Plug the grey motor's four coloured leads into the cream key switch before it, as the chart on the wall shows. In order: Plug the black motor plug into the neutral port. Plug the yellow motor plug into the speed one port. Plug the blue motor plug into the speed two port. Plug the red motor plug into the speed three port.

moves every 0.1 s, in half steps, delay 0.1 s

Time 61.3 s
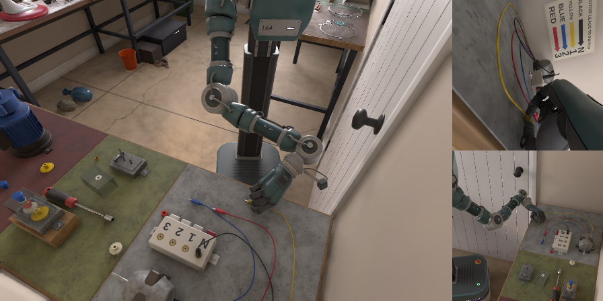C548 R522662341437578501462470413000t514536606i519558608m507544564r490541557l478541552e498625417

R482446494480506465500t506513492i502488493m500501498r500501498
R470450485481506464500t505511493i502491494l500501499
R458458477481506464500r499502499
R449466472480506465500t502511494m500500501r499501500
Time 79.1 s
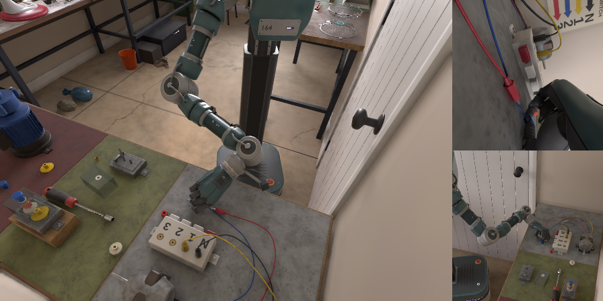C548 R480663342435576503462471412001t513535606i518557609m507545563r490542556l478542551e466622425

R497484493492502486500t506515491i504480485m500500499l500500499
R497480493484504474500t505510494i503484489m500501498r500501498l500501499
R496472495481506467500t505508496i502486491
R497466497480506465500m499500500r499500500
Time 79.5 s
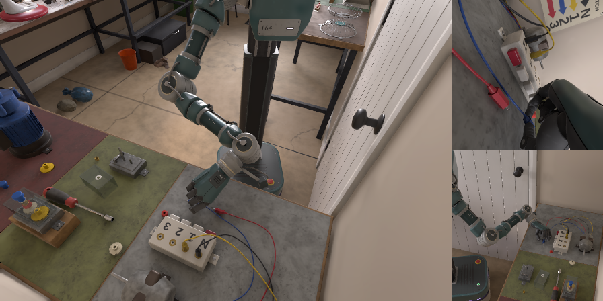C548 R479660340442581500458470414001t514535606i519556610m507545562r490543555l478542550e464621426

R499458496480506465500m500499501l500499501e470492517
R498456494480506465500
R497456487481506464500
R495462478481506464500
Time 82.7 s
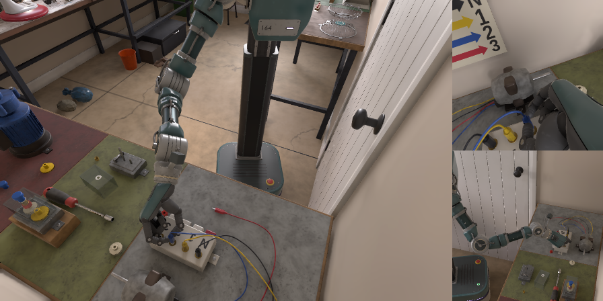C548 R469648309546563437418503443002t515534606i518556609m507545562r489543555l478542551e458625436

R503512503t501511494i503486490
R503510503t502513492i504484488
R503508503t502515491i504482486e497496500
R501508502t503517489i504480484
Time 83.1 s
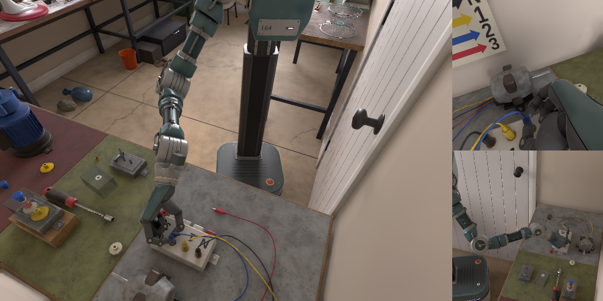C548 R469650309546563437418502443001t514534606i519556609m507545562r489543555l478542551e459626437

Rt503520487i505478482
Rt504522486i505477480
hold
hold
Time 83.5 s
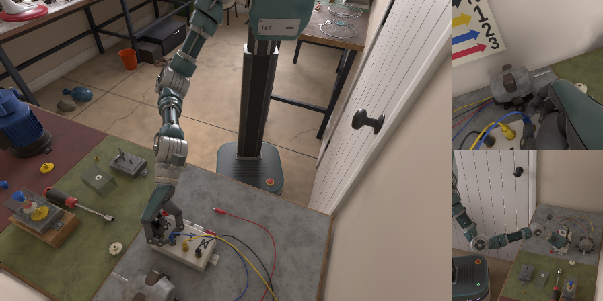C548 R469650309546563437418502443001t514534606i519556609m507545562r489543555l478542551e458625437

R503500503t503518489i504480485
R503498503t501507496i501491495
R501498502t500499500i500501500
R501496502501500502500
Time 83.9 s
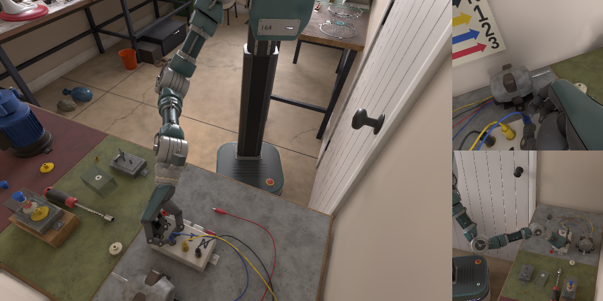C548 R469650309546563437418503443001t513535606i518556609m507545562r489543555l478542551e458625437

R504492502512500508500t501497500i501502500
R504486502522500518500t500497501i500502500
R506482501529498523500t500494501i499506499m500500501r500499501l500500501
R507484502530498525500t502496500i499506499m500499506r500498504l501498504
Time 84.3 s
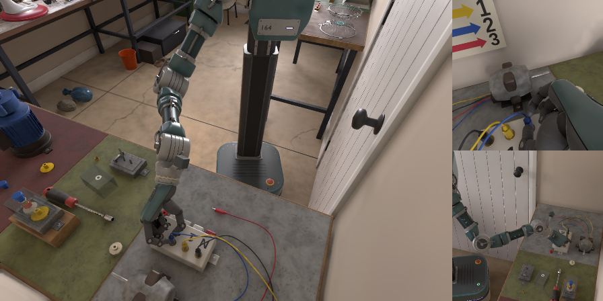C548 R469649309540573445418502443006t514531607i519559609m507545562r489543555l478542551e458623434

R507484502532500523500t503500500i499504499m500498507r501497505l500499503
R506484501532500523500t503502499m500499508r501499506l500499504
R503486500530500525500m500500506l500500502
R504494502530500525500m500500505r500500502
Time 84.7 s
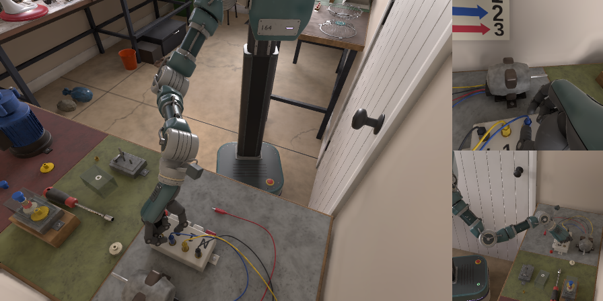C548 R470647310527589463418501443009t516530607i518564608m507543570r490540561l478540555e459617425

R503498503532500523500r500500502l501500502
R501496502532500523500t501500500
R502496499529498523500r500500502
R503496500528498521500r500500502l500500502
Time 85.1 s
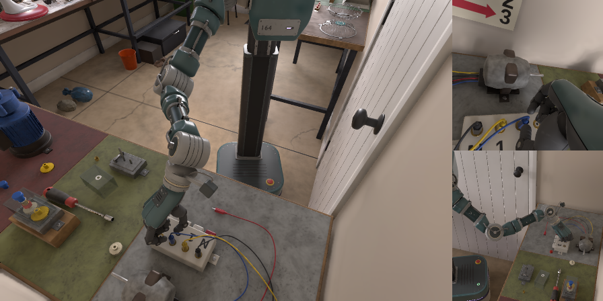C548 R469647311512598483418500443008t517530606i518564608m507543574r490540564l478540557e464611416

R503496503518500513500
R501496502
R500498503501500502500l501499501
hold
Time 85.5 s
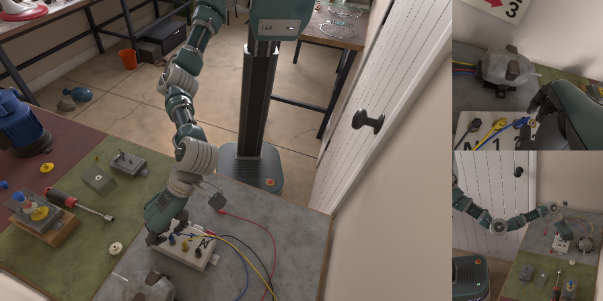C548 R469647311504600494418500443008t518530606i518564608m507543574r490540566l478540559e468607410

Rt500502500i500497499
Rt500505500i501494499
R503498500
Ri501495500
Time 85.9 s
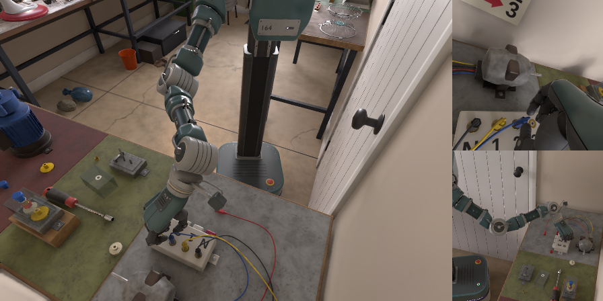C548 R469647311504600494418500442004t518533606i518560608m507543574r490540566l479539559e468607410

hold
Rt500501500
Rt500502500
hold
Rt500500499i500498499
Rt501505497i501493497m500501498r500500498l500500498
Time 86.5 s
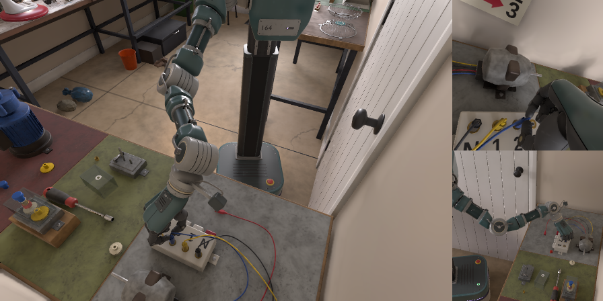C548 R469646311504600494418500442000t518537606i519556608m507543574r490540566l479539559e468607410

Rt500499500i500499500m500501500r500500501l500499500
R503500503t501505498i501496498m500500499r500500499l500500499
R503502503t499500501i499503501m500500501r500500501l500500501
R503506503
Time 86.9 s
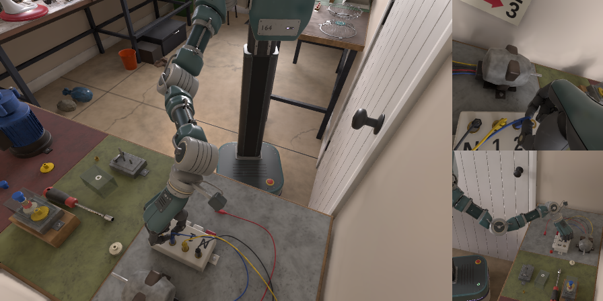C548 R469647311504600494418500442000t518538605i519554607m507544573r490540565l479539559e468607410

R501512502t499500502i499503502
R501510502i500501501
R500508503
R501512504
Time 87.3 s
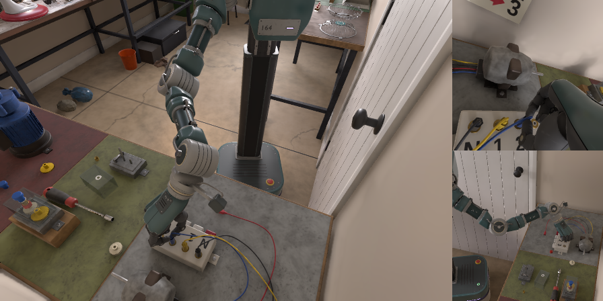C548 R469648311504600494418500442000t517538607i519557608m507544574r490540566l479539559e469608410

R498518504i500499500
R499524506e498502501
R501526504t501500501
R501526507t501499501i500499500
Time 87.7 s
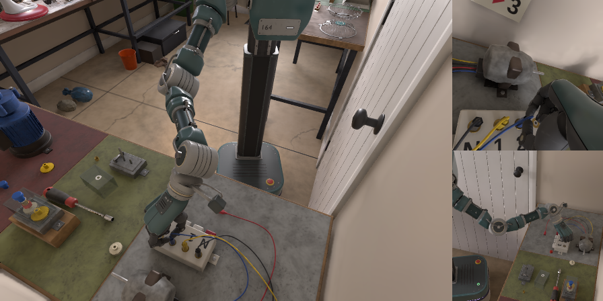C548 R469649311504600493418500442000t517538606i519557607m507544574r490540566l479539559e468608410

Rt501503499i500496499m500500499r500500499l500500499
R501514504t501507497i501492497m500500497r500500497l500500497
R503500503t502513494i502488494
R503498503t503517491i503484491m500500497r500500497
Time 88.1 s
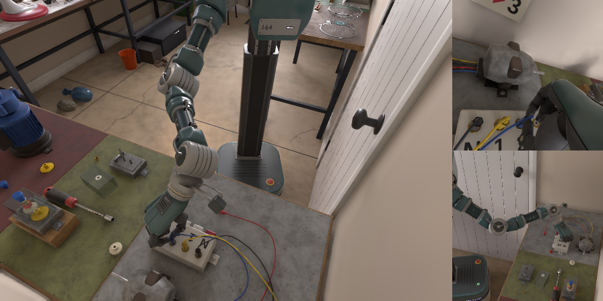C548 R469650311504600494418500442000t517538605i519556607m507544572r491540564l479539557e468608410

Rm500500497r500500497l501501498
Rt502515492i500487492m500500497l501501498
R503500503t502512493i501488493m500500497r500500497l501501498
Rt502511494i501489494l500500498
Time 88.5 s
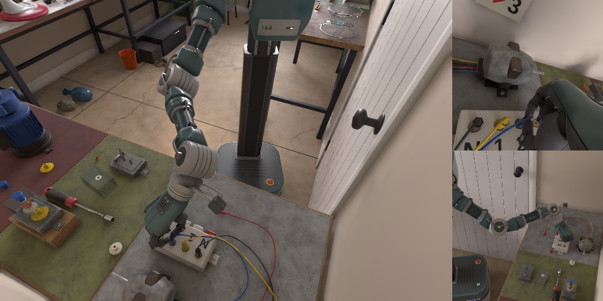C548 R469649311504600494418500443000t517538606i520556608m507544568r491540561l479540555e468607410

R503498503t502506497i500494496m499500500r499500500l501500500
R501494504t501496499i499504499m500500504r500500502l500500503
R494488512t501490501i499510500m500500503r500500506l500499503
R487482526501498502500t500488502i498511501r500500505
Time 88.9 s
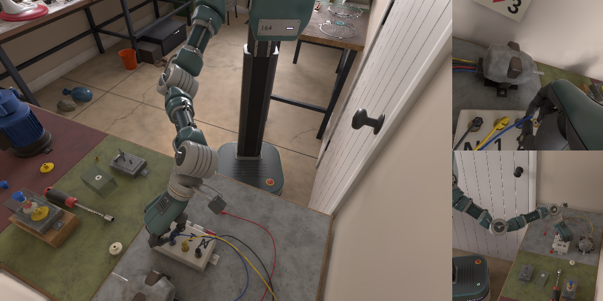C548 R469649311504600494418500442000t517537605i519557607m506544569r490540561l479540555e468607410

R487478541508492509500i499508501m500500502l500500502
R493476552514482517500t500496500m500500504r499500502l500500502
R510480561520476522500t500499499
R526486564522476521500l500500502
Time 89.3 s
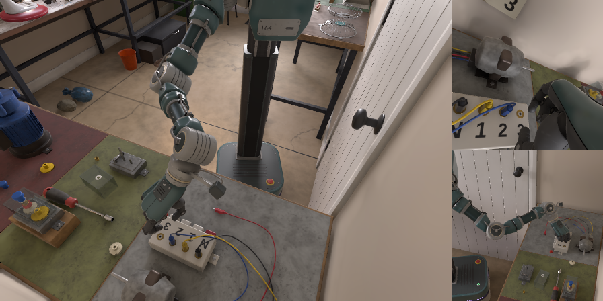C548 R466645320496600501423498436014t517527607i517567608m507544573r490540566l479539558e462608414

R544496557522476521500
R555506546520476522500e505500496
R563514534522476524500
R568518524520478522500
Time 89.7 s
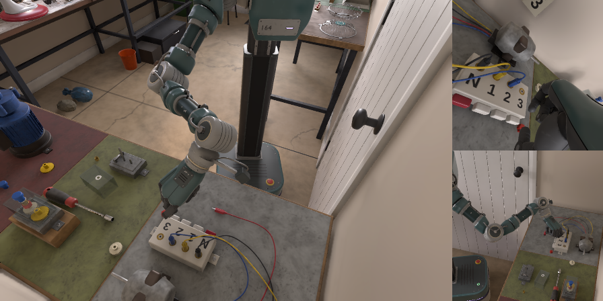C548 R474645331480597513436497423014t517527606i517568608m507544574r490540566l478539560e460609417

R571522518520476522500
R570524513520476522500
R566524511520476522500
R563522511520478522500
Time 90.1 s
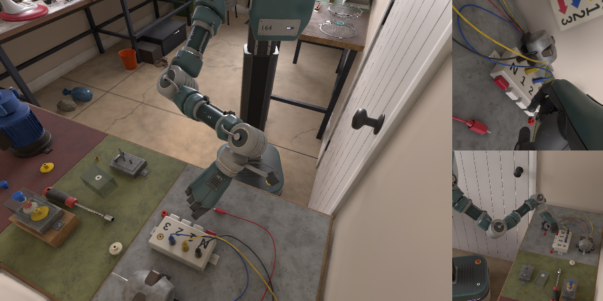C548 R488649334462590522450500414014t517527606i517568608m507544574r490540566l478539560e468610413

R554518510520476522500
R545514508519478521500
R525508506513486513500
R511504504
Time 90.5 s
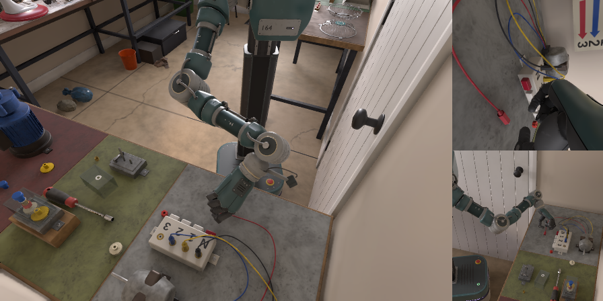C548 R497653336445579527463506407014t517527606i517568608m507544574r490540566l478539560e477610409

hold
hold
R503520503484500505500
R504540502470500511500
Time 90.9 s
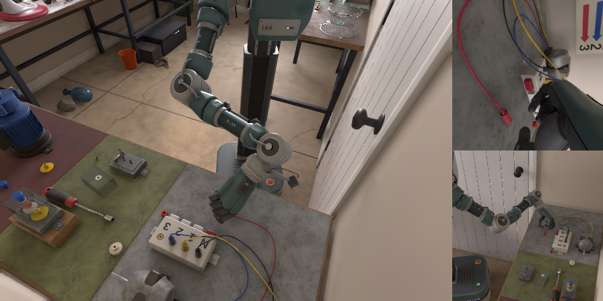C548 R498653336444579527464506407014t517527606i517568608m507544574r490540566l478539560e478610408

R504546505464498513500
R503536503464498513500e498520517
R503530503476500509500
R500524503
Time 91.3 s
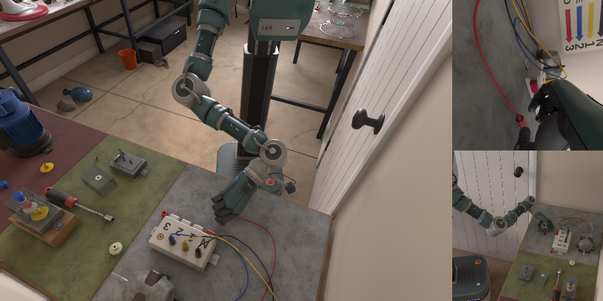C548 R498662335437577507465481408014t517527606i517568608m507544574r490540566l478539560e477615412

R501512502
hold
Rt503499502
Rt504499502
Rt504501502i500497500
R498508501497500503500t503504501i500495500
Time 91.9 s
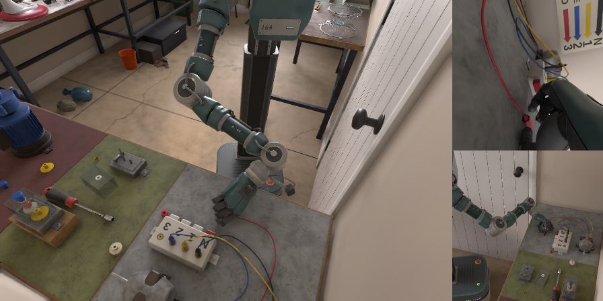C548 R498663335437577506465479409013t515528605i517568608m507544574r490540566l478539560e478616413

R498510501493500503500
R498512501491500505500i500495500
R496512501491500505500i501495500
R496512501491500505500i501495500
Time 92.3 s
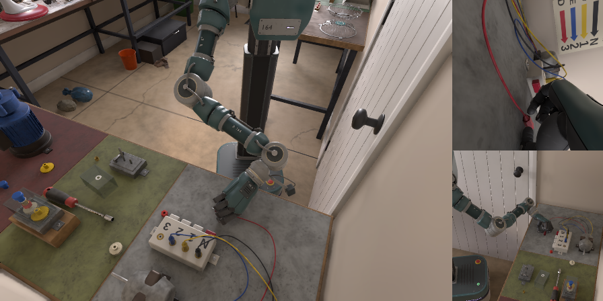C548 R498663335436577503465475409010t513529605i518563608m507544574r490540566l478539560e478617413

Rt505503501i501495500
R494512499497500503500t505503501i500495500
R494512499t505503502i500499500
Rt505504501
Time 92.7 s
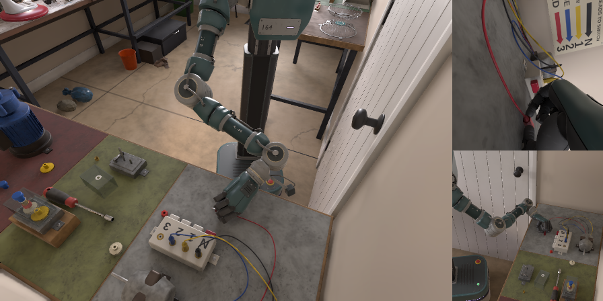C548 R498663335435576500466471410004t512532605i519557608m507544574r490540566l478539560e478617414

R494512502t506502500i501496498
Rt506508496i502488493m500500497r500500497l501500498
Rt507514493i504482489
Rt507516491i505480487m500500497l501500497
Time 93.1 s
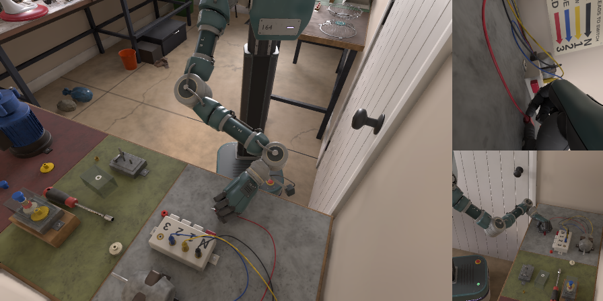C548 R498663335435576500466471411002t513534605i518557608m507544574r490540566l478539559e478617414

Rt507517491m500500497r500500497
Rm500500497l501500498
Rt506517490m500500497r500500497l500500498
Rm500500497r500500497l500500498
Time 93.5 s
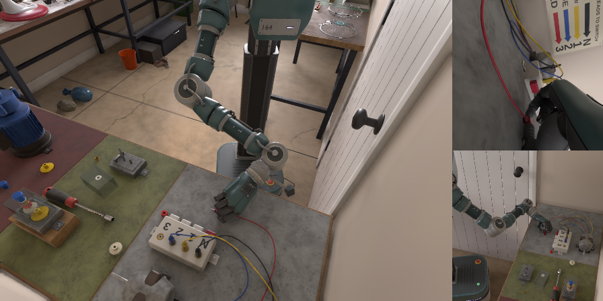C548 R498663335434576499466470411001t513534606i518557608m507544569r490540562l479540556e478617414

hold
Rm500500497r500501497l500501498
hold
Ri505480485m500500497r500501498l500501498
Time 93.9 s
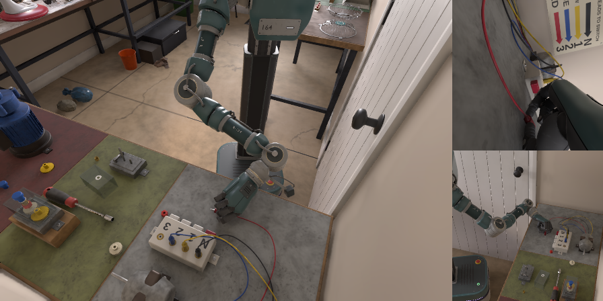C548 R498663335435576500466470411000t512535605i518557609m507544565r490540559l478540553e478617414

hold
Ri505479485m500501498r500501499l500501498
Rt507519488i506476481
R498512504t507520488r500501499
Rr500501499
hold
Rr500502499
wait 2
R498502504
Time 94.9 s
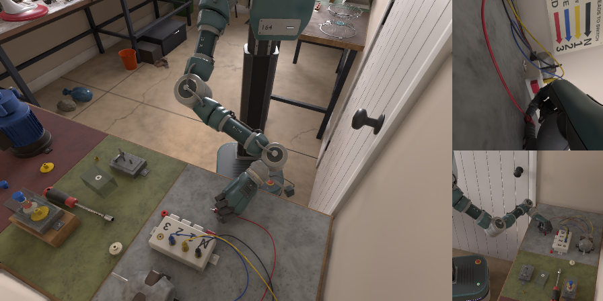C548 R498663335435576500466470411000t512536605i518557609m507545562r490543556l478542551e478617414

R498492504500500500500
R495480504493504488500
R495470504486506473500t507518489
R493460503482506465500t506514492i504480485m500500499r499500499
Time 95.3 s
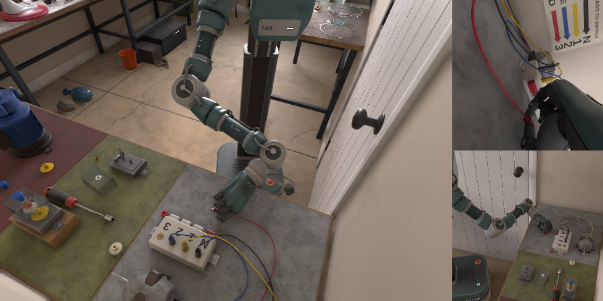C548 R497661335439579498463470412001t513535606i518557609m507545562r490543556l478542551e477617414

R491456502481506464500t505510495i503484489m500501498l500501499
R483454498481508464500t505507496i503486490m500501499e451492519
R472454494481508464500i502487491
R460458491480508465500t502509495m500499501l501500501
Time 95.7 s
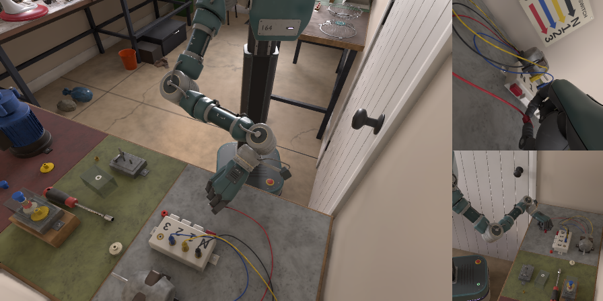C548 R495653334461591489451469418002t516534606i518556609m507546561r489543555l477543550e467617418

R452468492480506465500
R450476492481506464500
R448478490481506464500
R447482489482506465500
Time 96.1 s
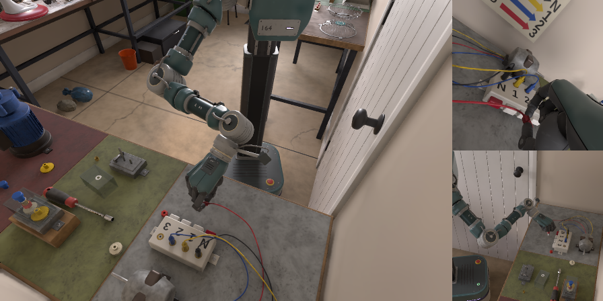C548 R486647332484596477440472425001t516534606i519556609m507545562r489543555l478542550e456616425

R446484487482506465500e455488539
R446486484480508465500e458488537
R448490480480508465500
R452496475481506464500
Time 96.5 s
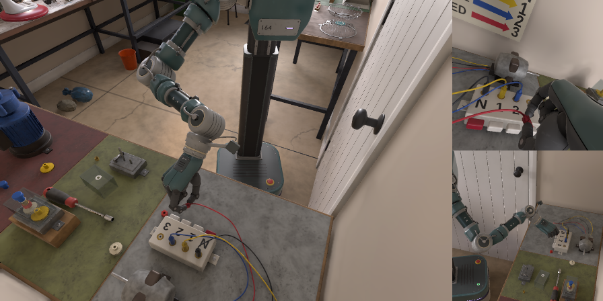C548 R476644328506593464430478432001t515534606i520556609m507545562r489543555l478543550e447614433

R452500469481506464500
R459506469481508464500
R465510469480508465500t501511494i502485490m500500501r500500501l500499500
R473510473480506465500i502486490
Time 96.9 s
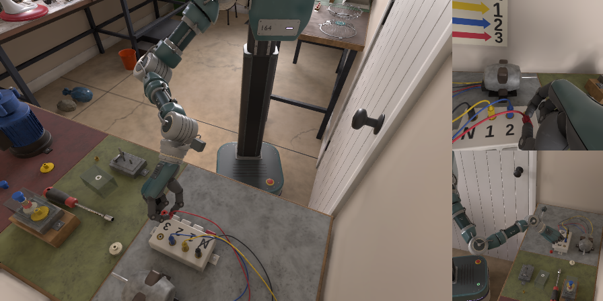C548 R467644321527583452423489437001t515534606i520556609m507545562r489543555l478542550e444614438

R477508475480506465500t501509495i502487491
R481508479481508464500
R486506483481508467500
R492504491488504479500
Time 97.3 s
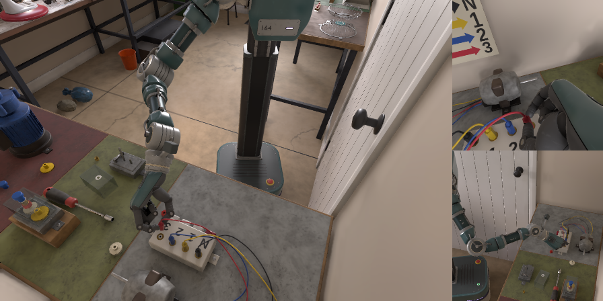C548 R463646315544567440419501442001t515534606i518556609m507545563r489543556l478542551e445617441

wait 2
R503498503
hold
R500500500501500502500
R497502497504500502500
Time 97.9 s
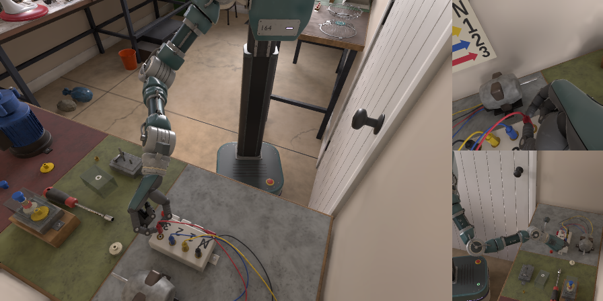C548 R462646314547562437418503442001t515534606i518556609m507545563r489543556l478542551e446618442

R499504496
R500504497
R502506499
R502506499
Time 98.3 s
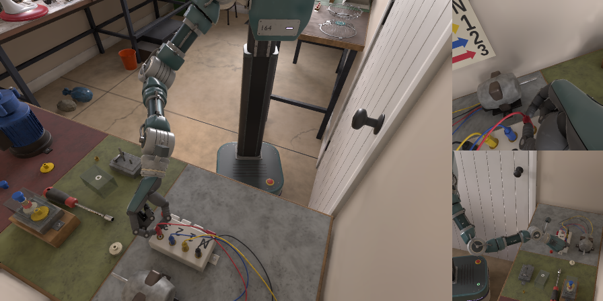C548 R461647313547563438418504442001t515534606i518556609m507545563r489543556l478542551e446618440

R503506500t501508495
R503506503
R501510504
R503512503t500510495i503486490
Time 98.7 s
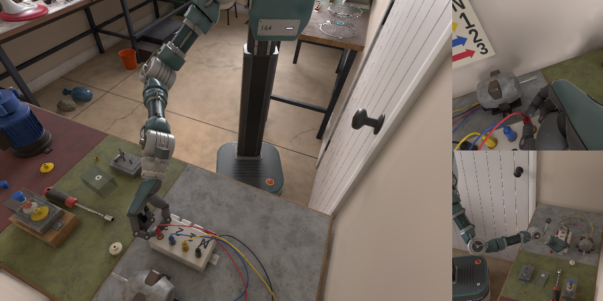C548 R461648313547563438418504442001t514534606i518556609m507545563r489543556l478542551e447618440

R503514503t501512493i504483488
R501510502t502514491i504482486
Rt502517490i504480484
Rt503519488i505478482
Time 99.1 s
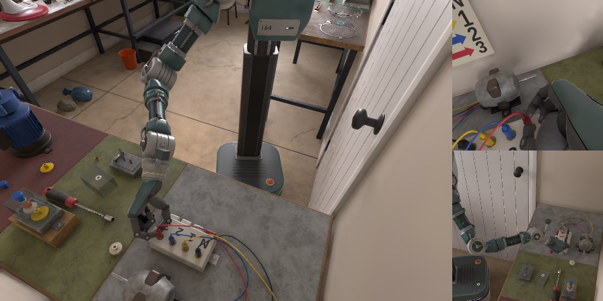C548 R461650313547563438418504442001t514534606i519556609m507545563r489543556l478542551e447619440

Rt503521486i505477480
hold
R503506503
R503504503t502511494i503486491
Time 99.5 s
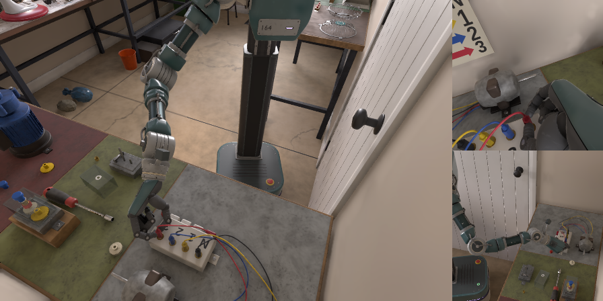C548 R461650313547563438418504442001t513535606i519556609m507545563r489543556l478542551e447619440

R501500502t501500500i500499500e496494498
R501498502t500499500i500501500e496492498
Rt500497500i500502500e497496500
R504496502507500505500t500497501i500502500
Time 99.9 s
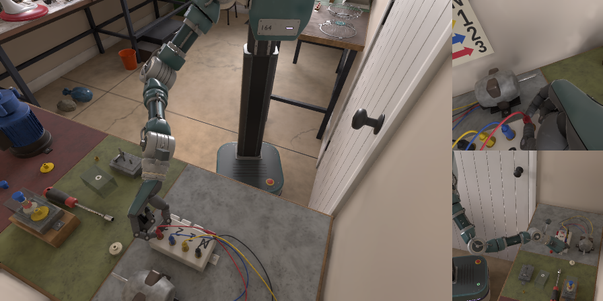C548 R461650313547563438418504443002t514534606i518557609m507545563r489543556l478542551e447618440

R504490502517500515500t500496501i500503500
R506482501525500521500t502496500i500506499m500499504r500498503l501499503
R507482502530500525500t503499500m500499506r500499503
R507484502530498525500i499503499m500500506r500498506l501498506
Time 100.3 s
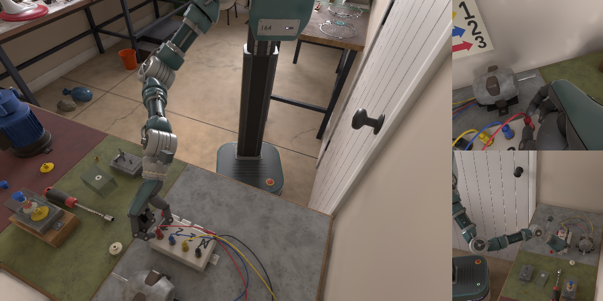C548 R461649313541573445418503443008t514530607i518561609m507545564r490543557l478541551e446615437

R507484502530498525500t502501500m499500506l500499503
R506486501530498525500m499500505
R503490500532500523500m500499504r500500502l501500502
R503494500532500523500t501500500m500500502r500500502l501500502
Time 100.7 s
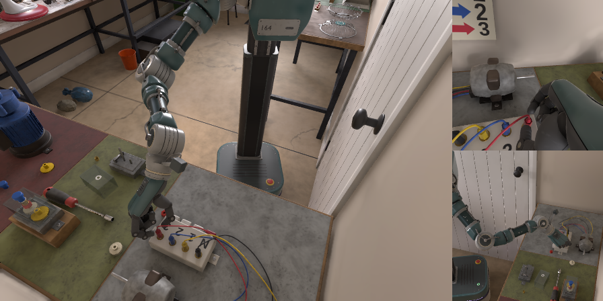C548 R462647314528588463418502443009t517530607i518564608m506544572r490541562l478539556e448610428

R501496502530500525500m500500502
R501496502530498525500r500500502l500500502
R501498502530498525500
R504498502523500520500
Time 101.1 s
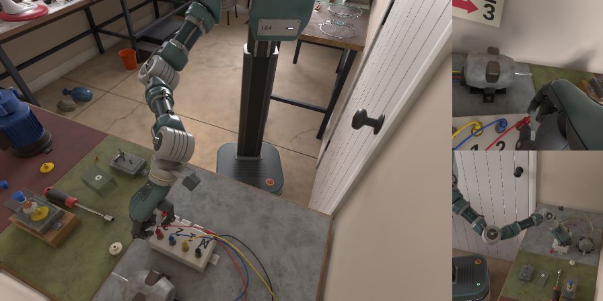C548 R461647314513598483418501443009t517530607i518564608m506543574r490541564l478539558e454606419

R504498502512500511500r500499501
hold
R500496503500500500500
hold
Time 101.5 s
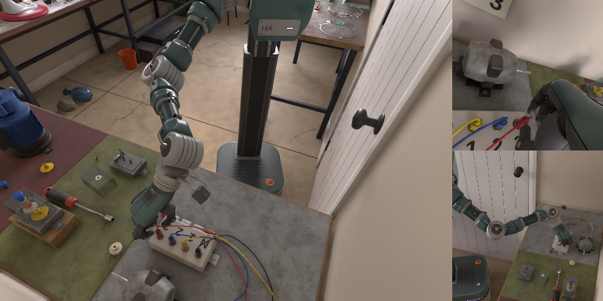C548 R461647315504600494418500442009t517530607i518564608m506543574r490540566l478539559e458603414

R501498502t500505500i501495500
R500500500
Ri501494500e499492496
Ri500495500
